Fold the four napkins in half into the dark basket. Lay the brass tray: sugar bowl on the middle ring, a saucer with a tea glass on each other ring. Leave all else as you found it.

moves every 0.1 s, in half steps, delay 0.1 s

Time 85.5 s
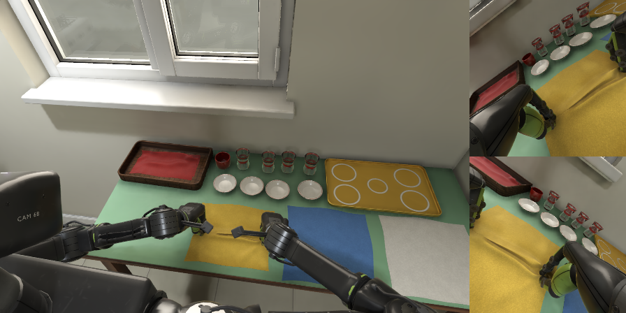C545 R512699362488599505513497599004t515532623i523544623m506560623r490542557l478542551e559628278 L464699371512599499476502403000t514466624i521461621m505451625r490458557l478458551e378674347

Ri495492496r500501499
Rm499497499 Lt504476490i498504498
Lm501511494
Rt505513496m500496499
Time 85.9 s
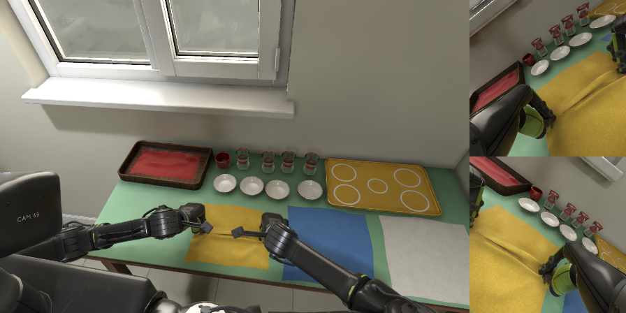C545 R512699362488599504513497599000t513540620i525544624m506556621r490543556l478542551e559628278 L464699371513599499476502403000t513464623i522460622m504452625r490457556l478458551e378674347

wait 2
Rt505513495 Lt505477491m500512493
Rm499496499
hold
R498496499 L497500500
R498490499 L497494500
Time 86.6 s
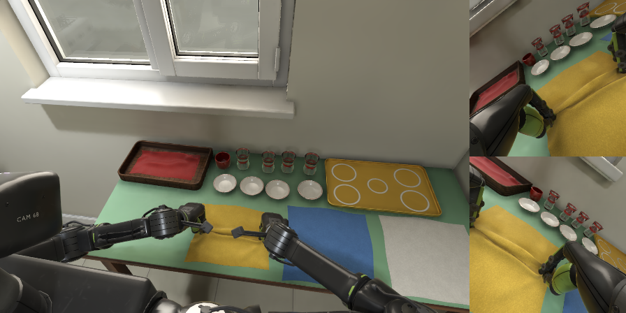C545 R512699362488599505513497599000t513541621i525545624m506556622r490543556l478542551e559628278 L464699371512599499476502403000t513462623i522459622m505451625r490457556l478458551e377674347

R498484499m500496498 L498486499
R500480500 L498480499t505482493i498504498m500511494e505490510
R500478500 L498476499t504489497i499500500m500507496l500500499
R497478500 L498474499t503492498m501506497
